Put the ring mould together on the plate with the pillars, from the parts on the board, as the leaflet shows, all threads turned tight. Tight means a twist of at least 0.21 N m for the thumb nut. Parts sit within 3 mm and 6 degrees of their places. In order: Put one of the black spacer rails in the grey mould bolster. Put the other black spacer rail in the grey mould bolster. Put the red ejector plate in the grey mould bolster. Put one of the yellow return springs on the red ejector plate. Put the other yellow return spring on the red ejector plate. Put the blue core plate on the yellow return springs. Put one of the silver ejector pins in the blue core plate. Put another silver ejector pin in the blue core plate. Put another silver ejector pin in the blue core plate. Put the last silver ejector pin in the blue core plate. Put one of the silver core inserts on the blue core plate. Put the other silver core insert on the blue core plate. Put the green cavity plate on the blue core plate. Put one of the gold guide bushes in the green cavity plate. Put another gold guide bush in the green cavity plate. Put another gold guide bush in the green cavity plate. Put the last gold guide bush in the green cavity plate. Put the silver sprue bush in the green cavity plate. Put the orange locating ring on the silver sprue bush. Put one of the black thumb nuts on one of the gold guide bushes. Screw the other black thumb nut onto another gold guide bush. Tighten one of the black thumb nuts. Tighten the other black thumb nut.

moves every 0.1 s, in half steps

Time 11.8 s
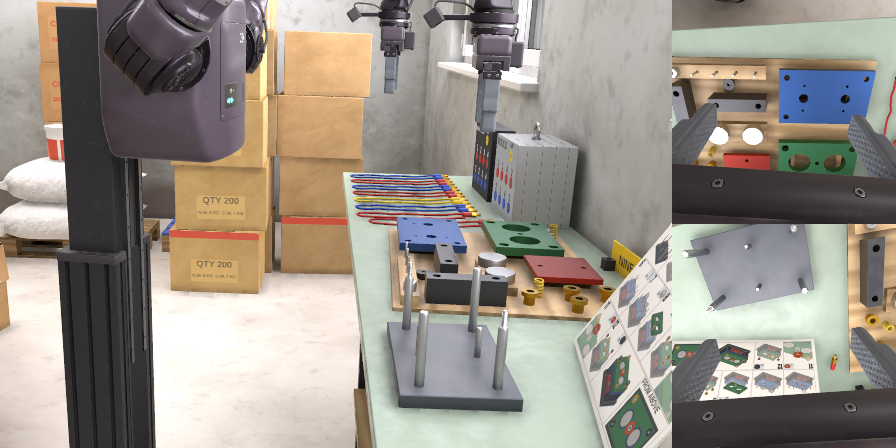C514 R559529519500600500513500599110e486454493 L532526640500600500513500599110e463449671

R497500497 L497498497
R496494499 L497492497
R496480499e504484504 L497480500e506480497
R497462497e504466504 L496462499e506462497
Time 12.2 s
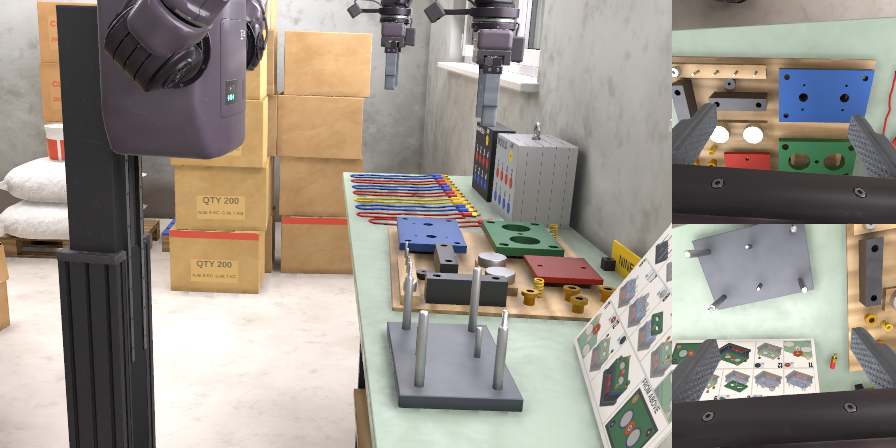C514 R559527520500600500513500599110e486453493 L533524640500600500513500599110e463448671

R497452497e503458506 L496450499e506454494
R496450499e503460508 L497450497e504454493
R496454499e504462507 L497454497e507456496
R499460499e506462503 L497460497e507458499
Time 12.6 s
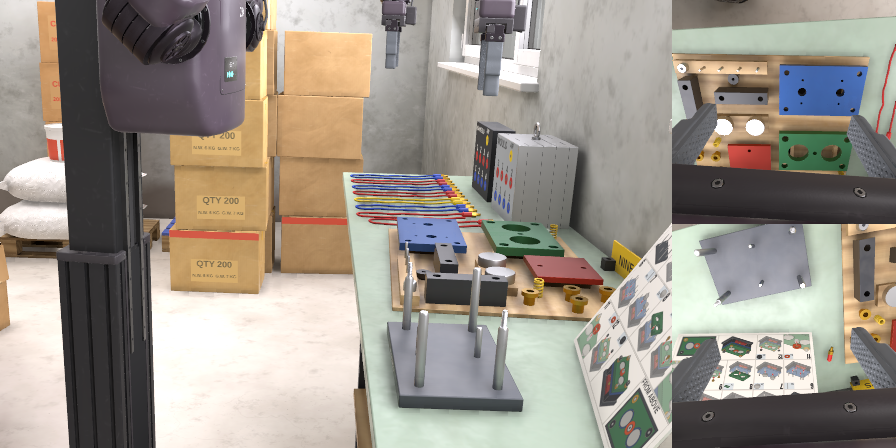C514 R559517520500600500513500599110e486443493 L532514640500600500513500599110e462438671

R497470497e507466499 L497470497e510462501
Re507480499 L497484497e510478501
hold
hold
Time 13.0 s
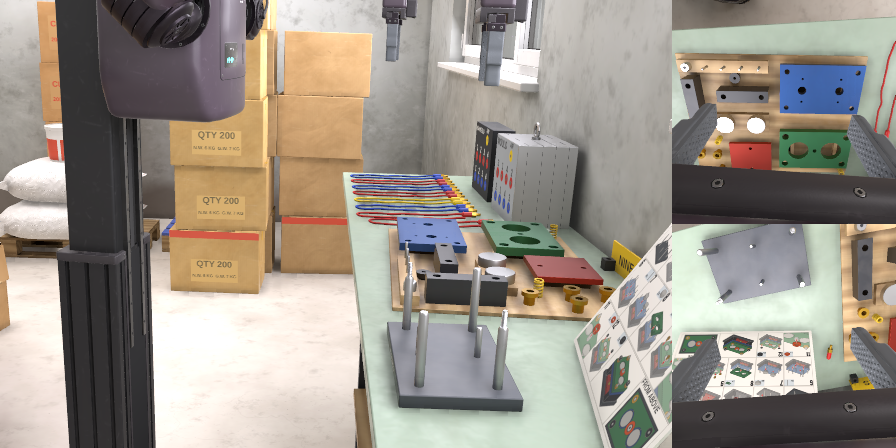C514 R559513519500600500513500599110e487438492 L532510640500600500513500599110e463433672

hold
R496496499
hold
L497498500
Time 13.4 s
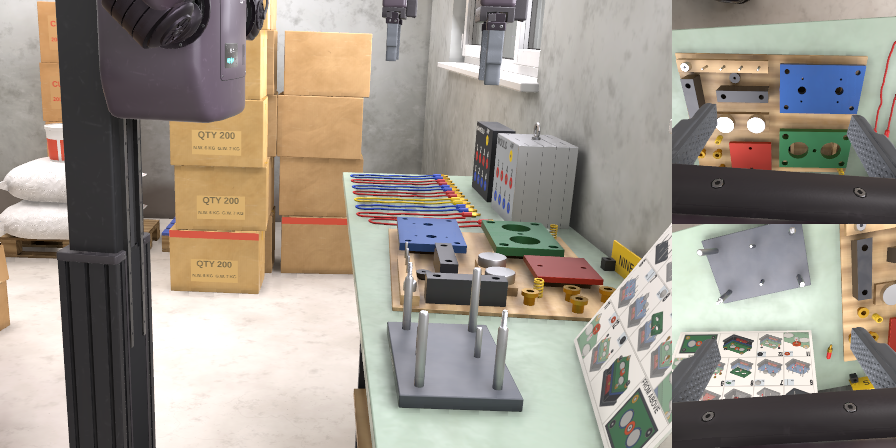C514 R559513520500600500513500599110e486438492 L532510640500600500513500599110e463433672

L499498504499500499500
L500498511496500496500
L502500518493500496500
L502504527490502496500
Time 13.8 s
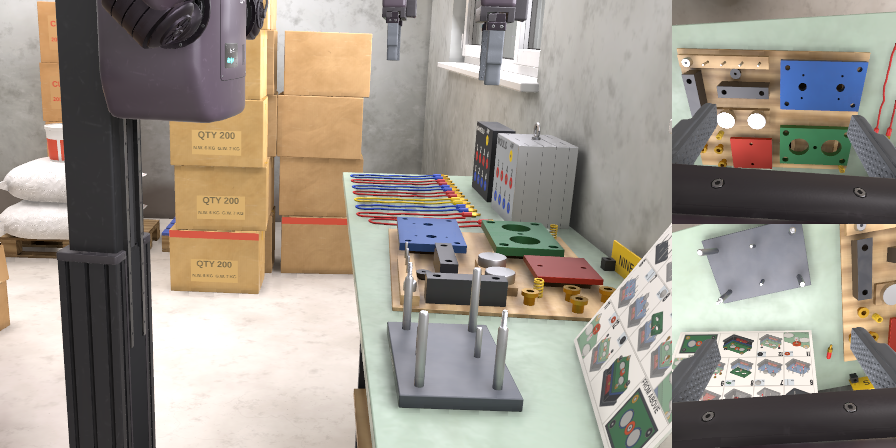C514 R559513519500600500513500599110e486438492 L533510643502600495513504599110e461435674

L503506531489502494500
L505510535487502493500
L506514537486504492500
L503522537484504493500
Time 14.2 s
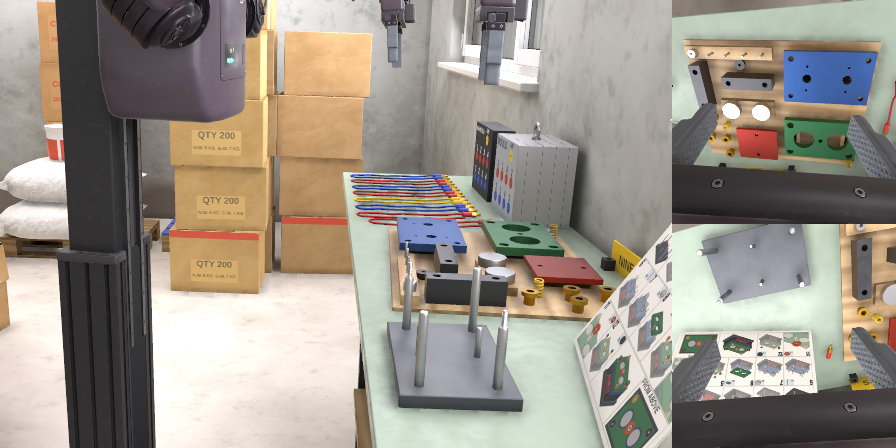C514 R559513520500600500513500599110e486438492 L535513651507599484516514598110e457442682

L505530535483506492500e491558541
L506540531482510490500e493570544
L504550524480512492500e499574541
L504558516480516492500e503578537
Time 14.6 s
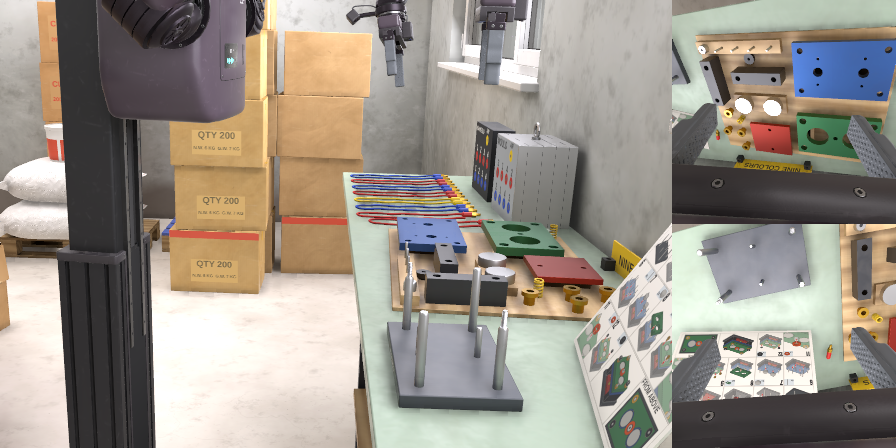C514 R559513520500600500513500599110e486438493 L537523658511594469525528593110e454457691

R497500497 L507568501480520492500e510584532
L510578484480522492500e519588527
L511584469482524490500e530596518
L514588452482528490500e538598512
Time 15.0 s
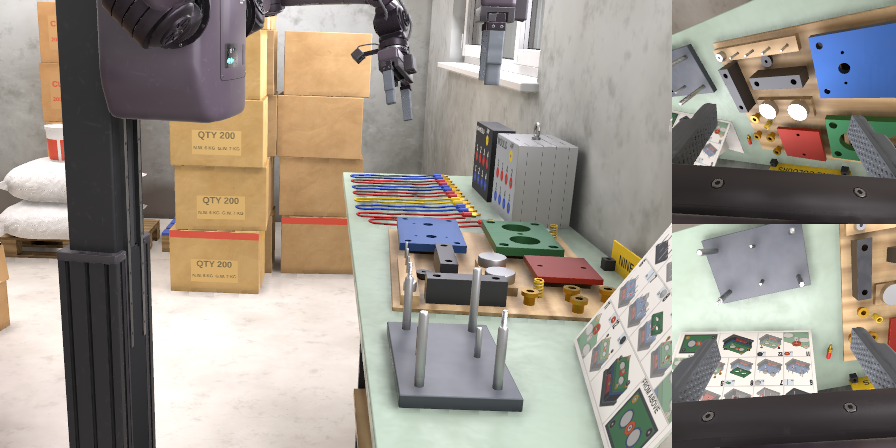C514 R559513520500600500513500599110e486438492 L540541654510588453543539581110e458476697

L515590436483530492500e551594502
L518588425487530493500e559590494
L516584418491530494500e566580484
L516576412494530494500e572568475
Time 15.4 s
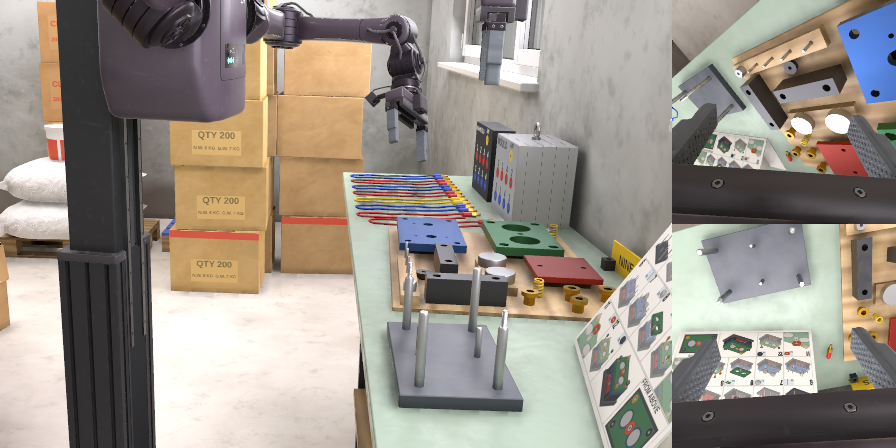C514 R559513520500600500513500599110e486438492 L545561637501582443563544565110e469495696

L512572411499530496500e573556468
L508568412503530494500e573538465
L509562416507532493500e577528458
L509556422510534493500e577520453
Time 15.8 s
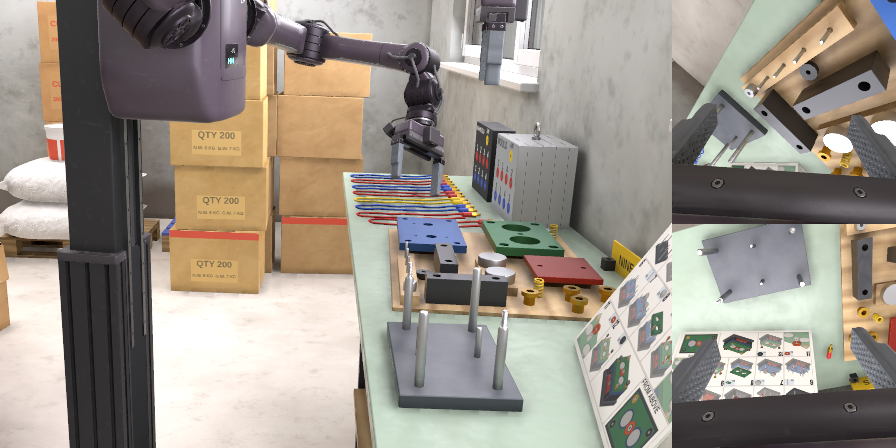C514 R559513519500600500513500599110e486438492 L547576619491584446578539548110e485504688

L506552431514534491500e574510450
L508546441517534489500e570500448
L511540452518534487500e566490447
L512532465520534486500e565484446
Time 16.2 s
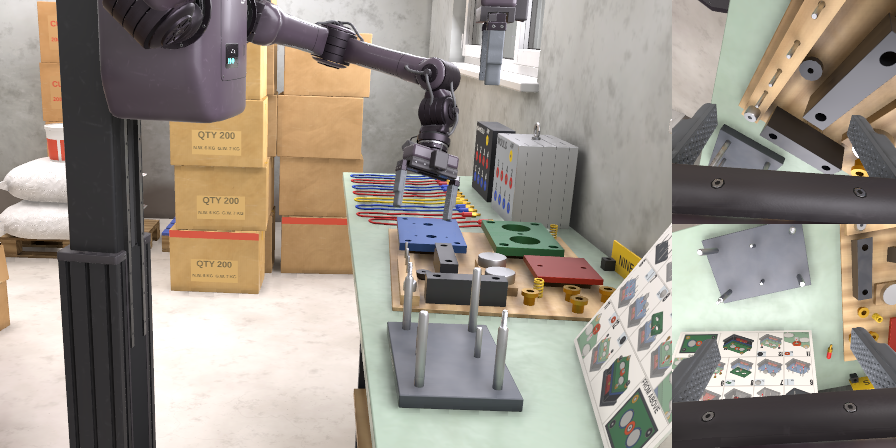C514 R559513519500600500513500599110e486438492 L550586607486591460591527530110e500504678

L515526476522532486500e555480447
L518522484522528486500e552476447
L523516494522526486500e548472449
L525510503522526486500e538472453
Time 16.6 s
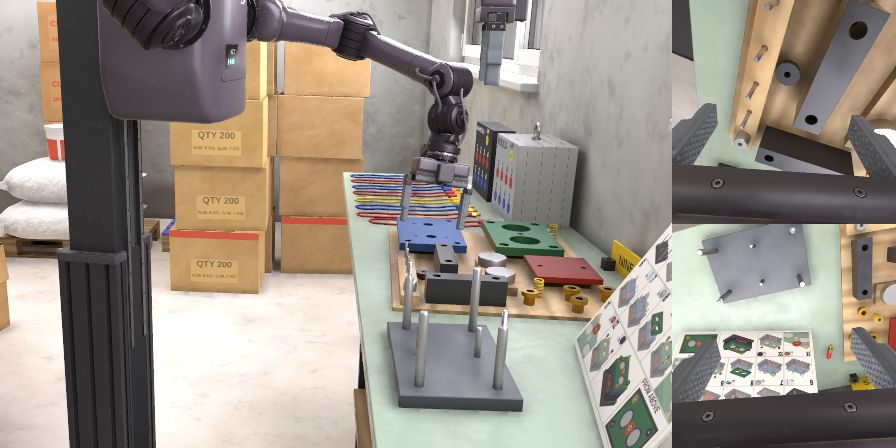C514 R559513519500600500513500599110e486438492 L554590604488597477598515514110e510498667

L526506505522522486500e533472454
L526502508520518486500e528474460
L524498510517516489500e519478466
L520496511514514491500e519480469
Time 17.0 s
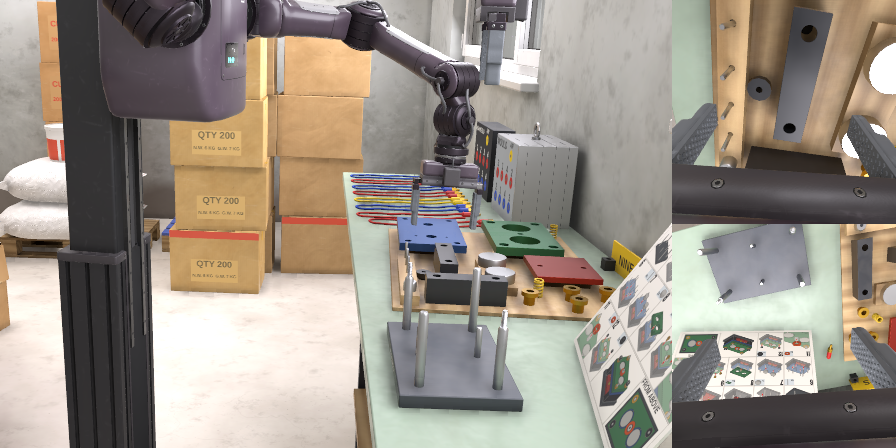C514 R559513519500600500513500599110e486437492 L561591606496600494600504499110e515492660

L516496510513510493500e515486473
L513496507508508494500e511492480
L507496504504504496500
L501496501503502497500
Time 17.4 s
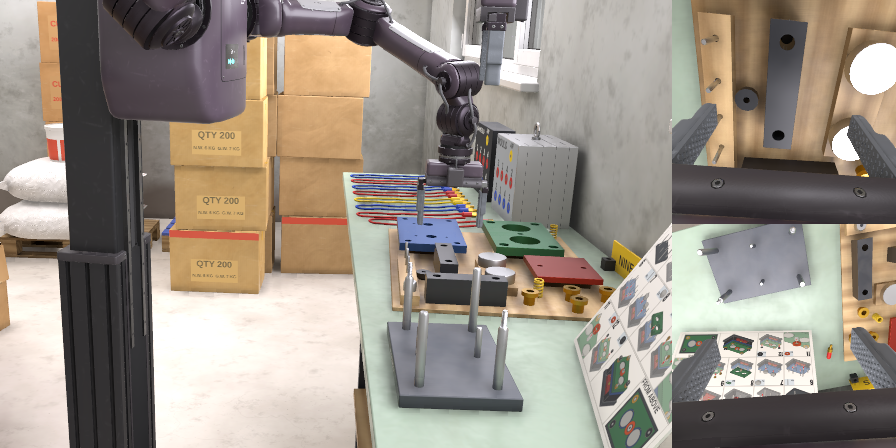C514 R559513519500600500513500599110e486438492 L564591608500600500600500494110e517490657

hold
L496498499
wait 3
L496498499
L494496500
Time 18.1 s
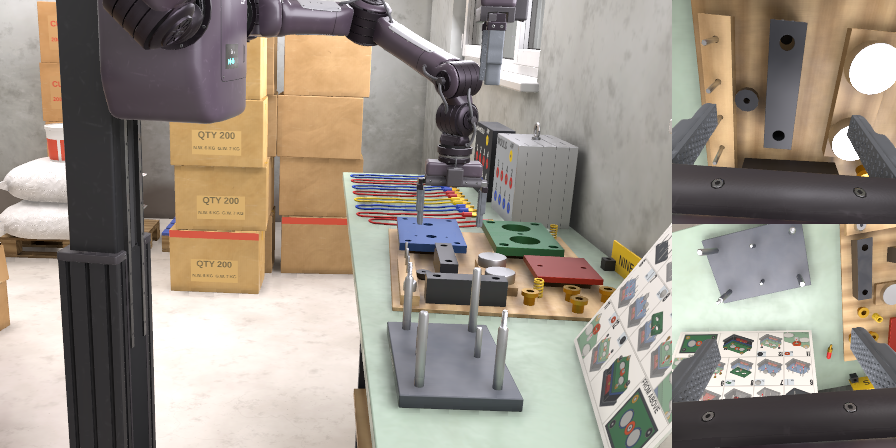C514 R559513519500600500513500599110e486438492 L564591608500600500600500494110e517490657

hold
L496498499
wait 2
L499498499500500500460
L499498499500500500460
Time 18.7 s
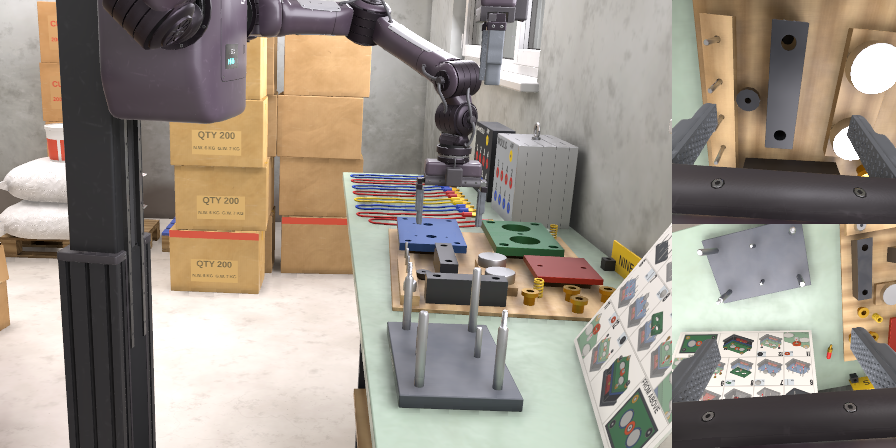C514 R559513519500600500513500599110e486438492 L563591608500600500600500494110e517489657

L497498500500500500460
hold
hold
L499498499500500500467
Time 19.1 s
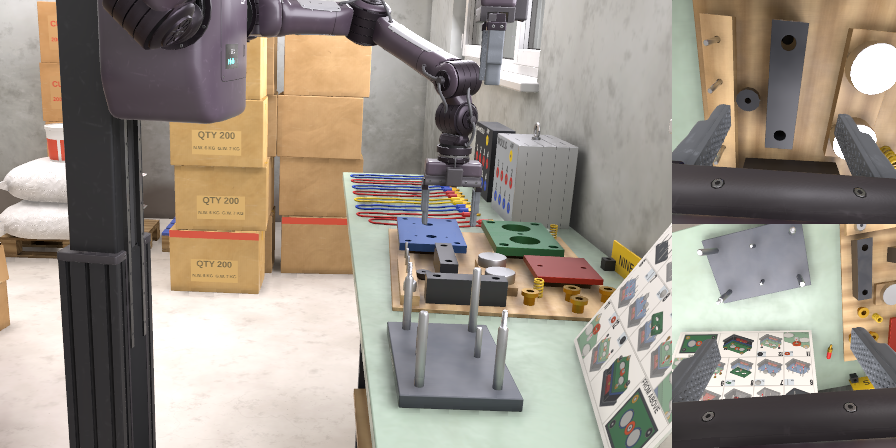C514 R559513519500600500513500599110e486438492 L563591608500600500600500494080e517489657

hold
hold
L496510499
L496538499
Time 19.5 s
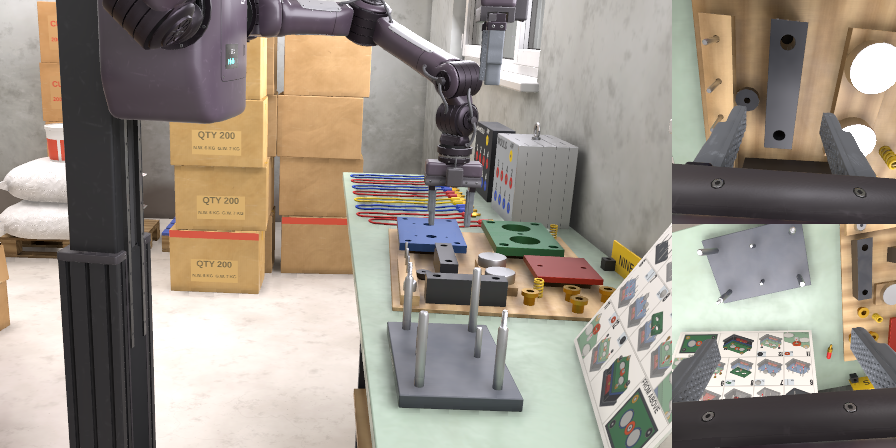C514 R559513519500600500513500599110e486438492 L563591608500600500600500494062e517490657

L497562500
L497570500
L497564497
L496550499
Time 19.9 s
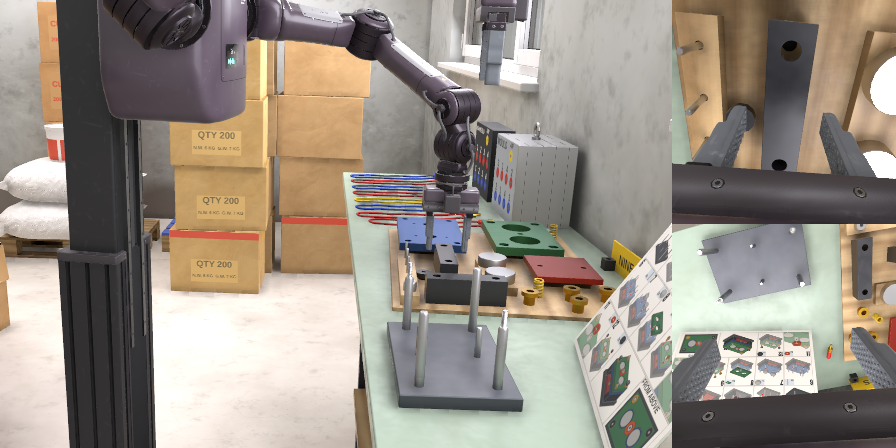C514 R559513519500600500513500599110e486438492 L563606608500600500600500494062e518498653

L497532500
L497512500
L497502500
hold
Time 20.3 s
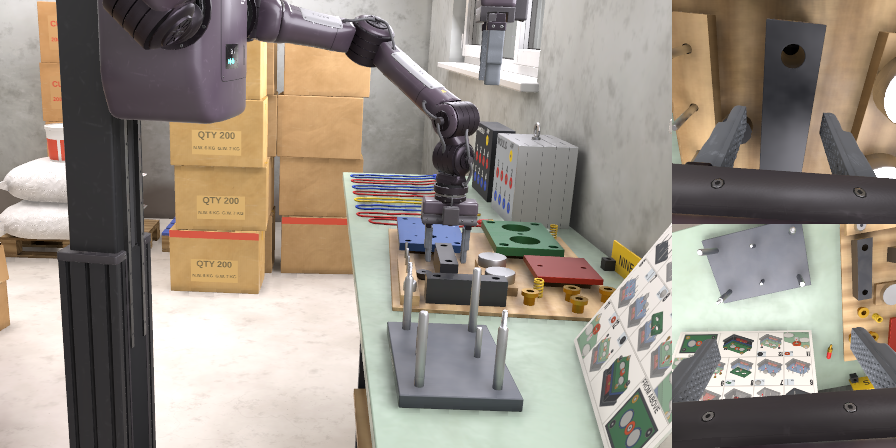C514 R559513519500600500513500599110e486438492 L563610608500600500600500494062e519500652

L497498500500500500464
hold
hold
hold
hold
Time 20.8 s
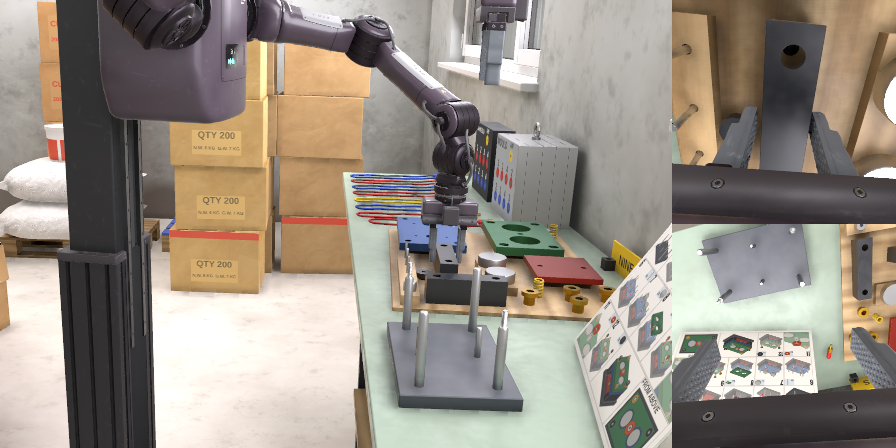C514 R559513519500600500513500599110e486438492 L563610608500600500600500494037e518500652

hold
hold
hold
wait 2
R479520487500486500460 L499484499e504490493
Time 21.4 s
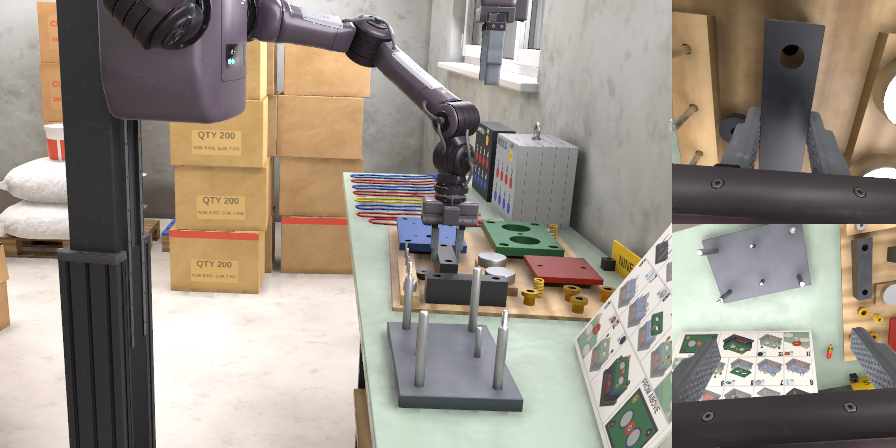C514 R559514519500600500512500599110e486438492 L563610608499600500600501494036e519500652

R463542475500470500460 L499472499e503480497
R456552468501464499460 L499456496
R453552468501464499500 L496448496
R453552468500464500460 L497444497
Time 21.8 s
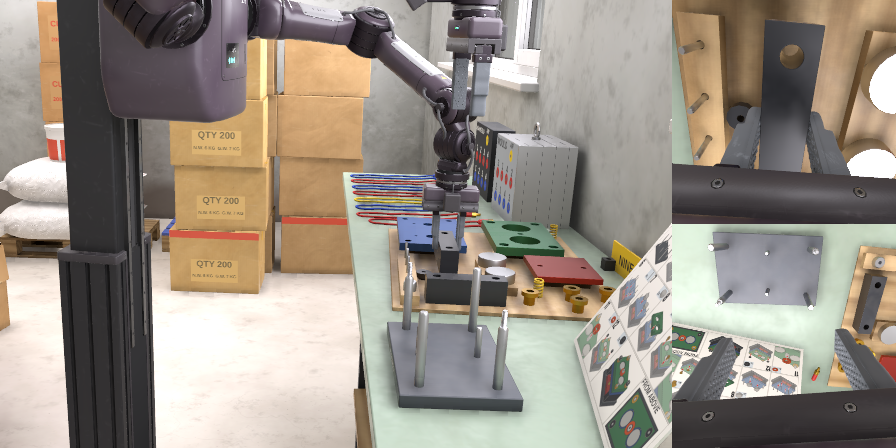C514 R550525513500600500485500599076e482439480 L563602607500600500600500494036e518496654

R454552469500464500460 L499448499
R456554471500464500460e491528455 L500452497500504500500
R457552472500466500460e495538451 L504452493500508500500
R456554471500464500460e494540452 L506454486500510500500
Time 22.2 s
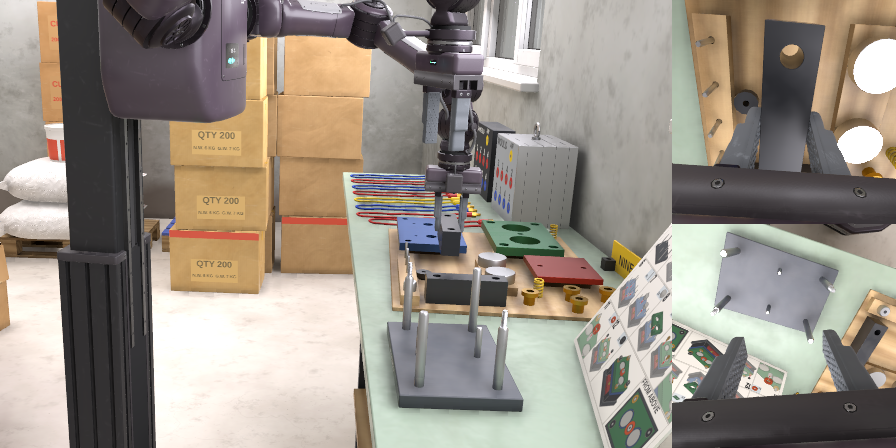C514 R541537507500600500459500591056e478445469 L564592607500600500600500490036e518491655

R454552469500464500460e490534459 L508458480500514500500
R454552469500464500460e490538459 L508464480500516500500
R454552469500464500466e490542459 L508466483501516499500
R456554471500464500500e488546461 L507468482501516499500
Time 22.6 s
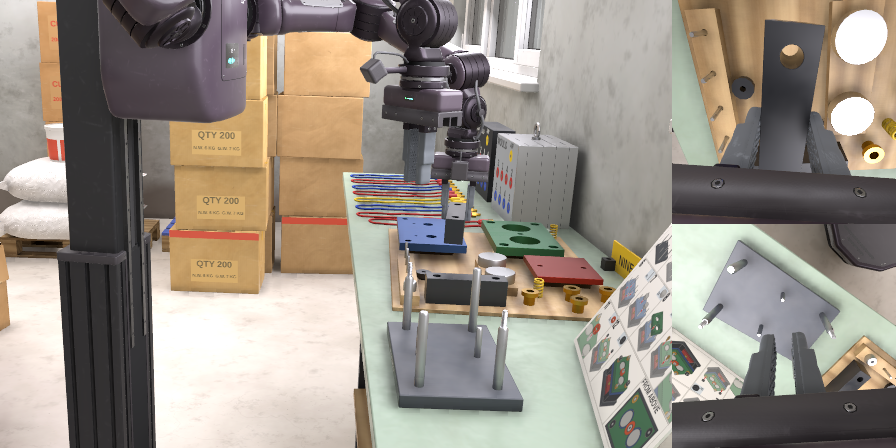C514 R531549500500600500435500576006e474453459 L566586602500600500598500478036e519487652

R456552471500466500500e487544465 L507470482500516500500
R456552471500466500500e484540468 L508472483500514500500
R456552471499464499500e481544468 L508472483499514499500
R454552472499464499500e480546469 L508472483499516499500
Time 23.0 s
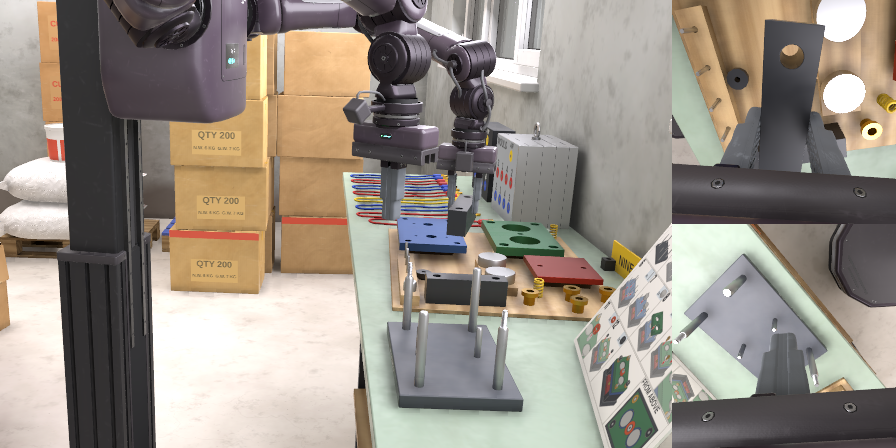C514 R522561494500600500417500556000e469463450 L569581599500600500594500467036e520484649

R454552472500464500500e477550469 L508474483500516500500
R456552471500464500500e476548473 L508474483500514500500
R457552472500464500500e471546475 L507476484500514500500
R457550472500464500500e469546478 L504480487500512500500
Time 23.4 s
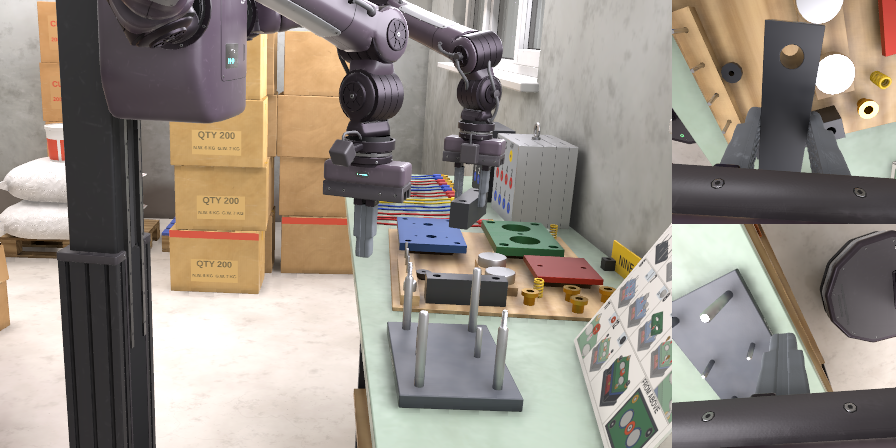C514 R514572488500600500406500534000e462473443 L571577595500600500591500458036e521482645

R459548474500466500500e467546479 L504482490501510499500
R466538481500474500500e477540486 L504484493501508499500
R476526488499482499500e487528493 L501488496499506499500
R487512493499490499500e494514497
